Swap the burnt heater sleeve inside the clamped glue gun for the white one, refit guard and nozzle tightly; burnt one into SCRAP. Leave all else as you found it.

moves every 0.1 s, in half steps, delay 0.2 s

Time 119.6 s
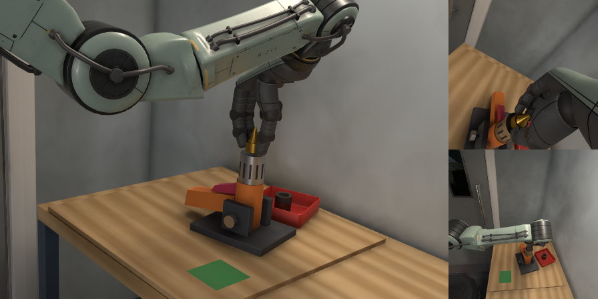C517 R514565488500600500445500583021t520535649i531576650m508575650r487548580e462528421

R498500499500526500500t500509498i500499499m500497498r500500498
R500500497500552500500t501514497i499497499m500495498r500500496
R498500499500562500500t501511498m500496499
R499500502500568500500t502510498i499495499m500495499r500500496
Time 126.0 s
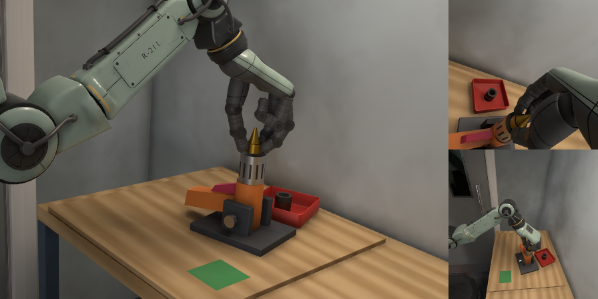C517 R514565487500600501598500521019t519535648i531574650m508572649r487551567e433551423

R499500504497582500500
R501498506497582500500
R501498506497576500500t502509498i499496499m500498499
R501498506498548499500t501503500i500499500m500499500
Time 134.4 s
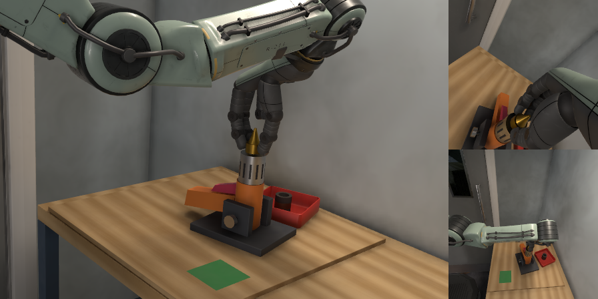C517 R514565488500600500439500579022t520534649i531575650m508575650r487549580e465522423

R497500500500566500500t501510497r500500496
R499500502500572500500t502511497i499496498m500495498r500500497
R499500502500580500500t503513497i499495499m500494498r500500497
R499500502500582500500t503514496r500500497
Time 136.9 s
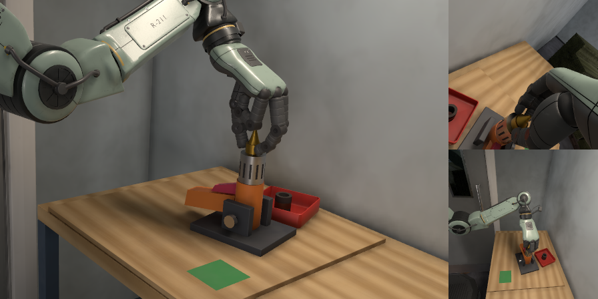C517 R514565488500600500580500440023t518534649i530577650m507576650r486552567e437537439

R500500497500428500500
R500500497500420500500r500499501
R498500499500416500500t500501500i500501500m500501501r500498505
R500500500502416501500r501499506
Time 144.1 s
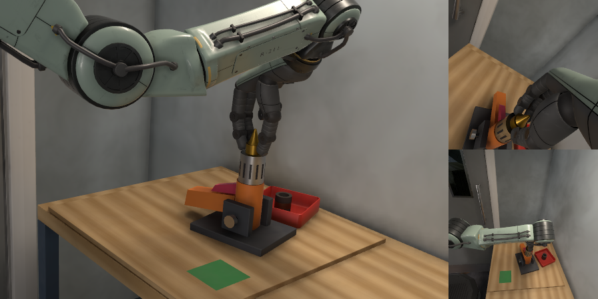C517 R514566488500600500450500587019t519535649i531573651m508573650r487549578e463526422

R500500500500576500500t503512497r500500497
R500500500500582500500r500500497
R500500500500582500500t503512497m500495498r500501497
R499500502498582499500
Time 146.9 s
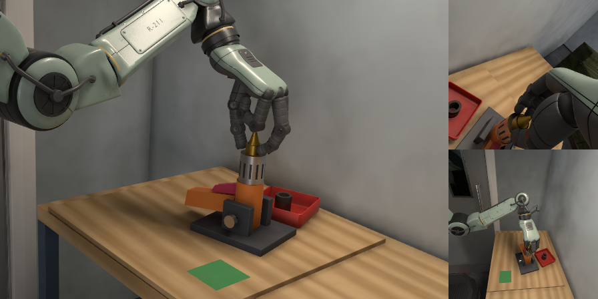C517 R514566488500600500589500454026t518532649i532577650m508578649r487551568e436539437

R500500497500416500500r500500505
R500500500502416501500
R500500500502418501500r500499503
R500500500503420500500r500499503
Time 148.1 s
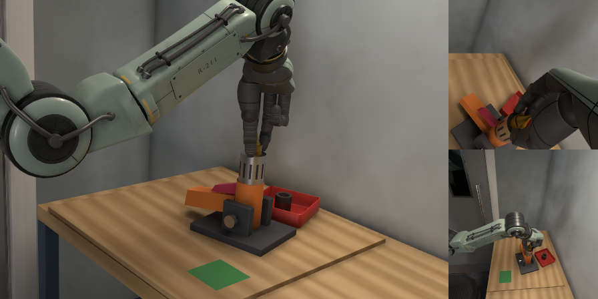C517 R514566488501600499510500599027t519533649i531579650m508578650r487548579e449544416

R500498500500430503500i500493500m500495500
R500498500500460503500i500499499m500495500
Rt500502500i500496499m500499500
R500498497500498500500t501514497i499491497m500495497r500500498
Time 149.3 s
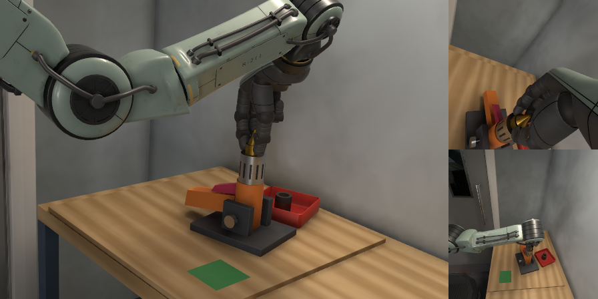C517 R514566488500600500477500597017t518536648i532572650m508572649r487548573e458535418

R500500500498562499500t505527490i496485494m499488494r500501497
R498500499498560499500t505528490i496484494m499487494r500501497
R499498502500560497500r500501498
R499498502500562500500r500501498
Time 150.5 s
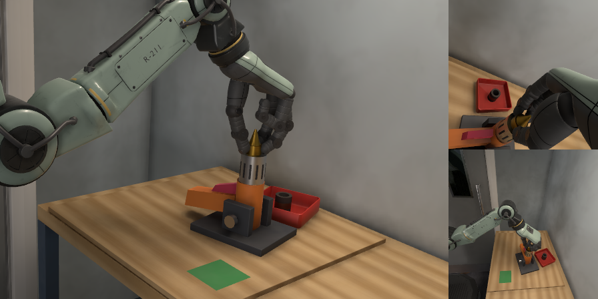C517 R514566488500600500593500538016t517537648i531571650m507572649r487551567e434552420

R499498502497562500500t509525491m500489495
R500498500500562500500t510528490i497484494m500488494
R500498500500562500500m500487494
R500498500499562502500
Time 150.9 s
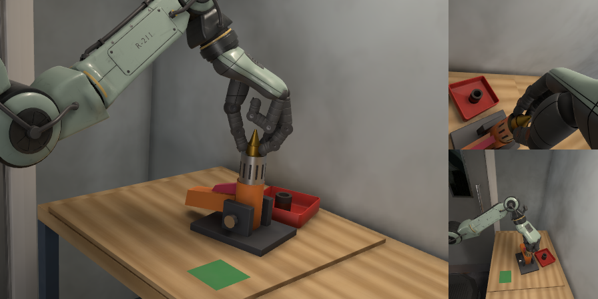C517 R514566488500600501599500486015t516537648i532570650m507573649r486552567e433547429

R500498500499562502500t513527490i496486494
R498498499498558499500
R498500499500486500500t516528490m499485493
Rt518527490m499484493
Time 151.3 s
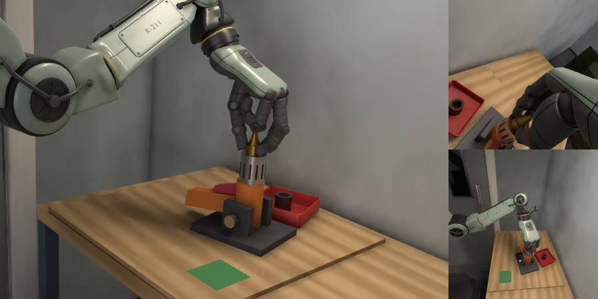C517 R514566488500600500586500448014t512538647i532568649m508574650r486552567e436541436

hold
hold
hold
R500498500t510520494i497489496m500489496
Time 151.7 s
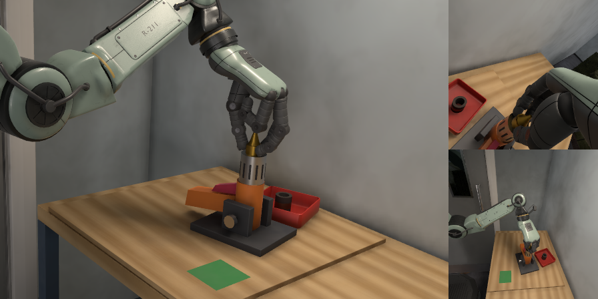C517 R514566488500600501591500459015t516538648i532570650m507573649r486552567e435542435

Rt503506499i499497499m500497499
Rt500499500i500501500m500501500
R500498500
Rt501500500i500501500
R500494500500500500500t501500500i500501500m500501500
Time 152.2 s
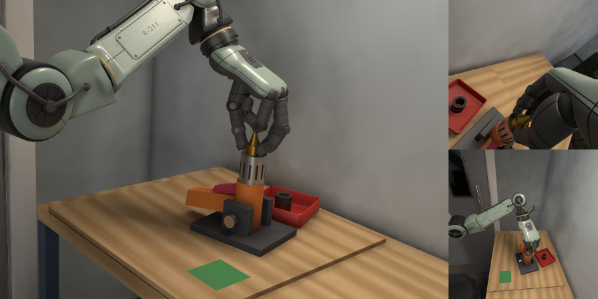C517 R514566488500600501591500459018t515536648i532571650m507575650r486552567e435542435

R500472500500492500500t501497500i500503500m500503500
R500450500500484500500t501499500r500499501
R498436499498480499500t501496500i499507500m500505500r500498503
R498430499500478497500t502493500i499510500m501507500r500497507
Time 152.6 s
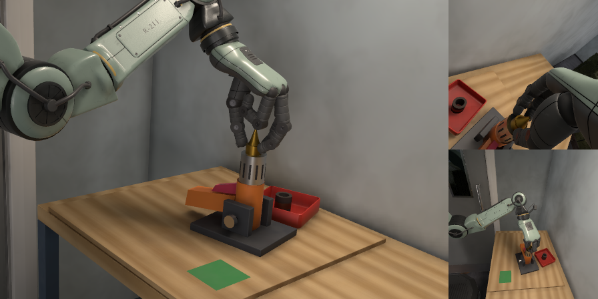C517 R514562488500600501593500463022t516534648i533574650m507577650r486552567e436541435

R493418495497480493500t502490500i499512500m501510500r500497508
R485410487497482490500t502489500i499512500m501511500r500499507
R459430468496484488500t502489501i499511500m500512500r500500505
R438458449496488488500t501489501i499511500m500511500r500500504
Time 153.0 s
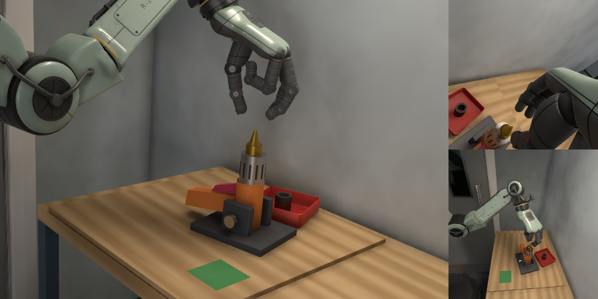C517 R514547487503600500597497476037t518528648i532583650m508584650r487549573e437540436

R436478445497492490500t501488500i500511500m500511500
R446488455497494493500t500488500i500512500m500511500
R470498474t500490500i500510500m500510500
R491502491i500507500m500506500
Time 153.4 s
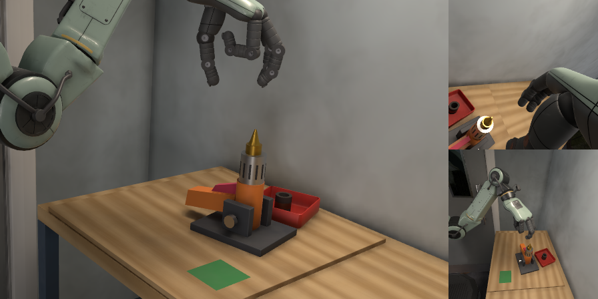C517 R502535477513599499598487486068t519512649i531599650m508600650r487548579e429548431

R500504500
R500502500500500500500
hold
hold
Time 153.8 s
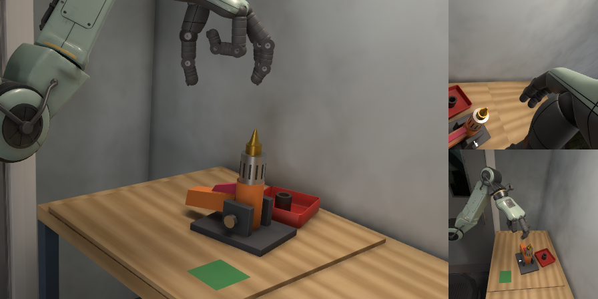C517 R499536475514599498598486487084t519504649i531608650m508608650r487548580e428549431

hold
hold
hold
hold
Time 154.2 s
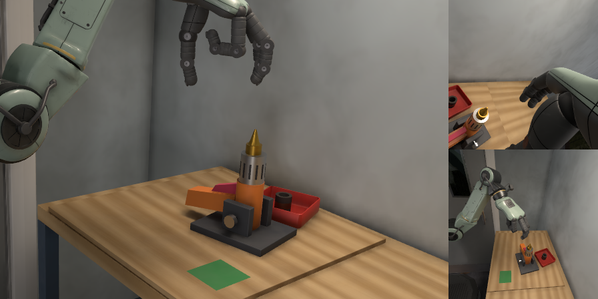C517 R499536475514599498598486487084t519504649i531608650m508608650r487548580e428549430

hold
R500500500
hold
hold
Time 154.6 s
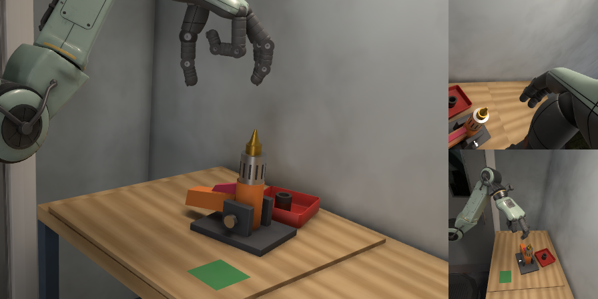C517 R499536475514599498598486487084t519504649i531608650m508608650r487548580e428549431

hold
hold
hold
hold
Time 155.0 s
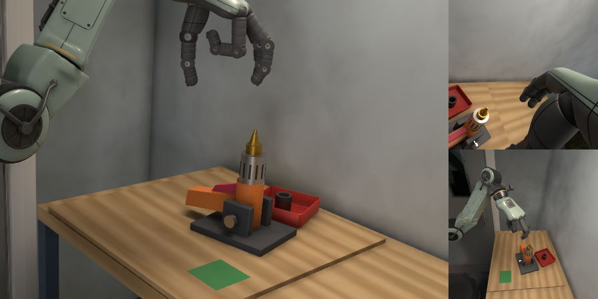C517 R499536475514599498598486487084t519504649i531608650m508608650r487548580e428549431

done
